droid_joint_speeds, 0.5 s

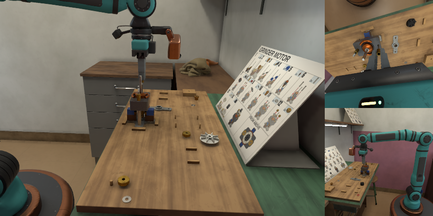R joints -24 -5 102 0 83 12, 559 221 172, 0 1 -100, -20 98 1, 11. Camera 807 -484 357, -22 90 -38, 97 25 2

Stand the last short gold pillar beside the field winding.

[0.00, 0.01, 0.11, 0.00, -0.12, 0.00, 1.00]
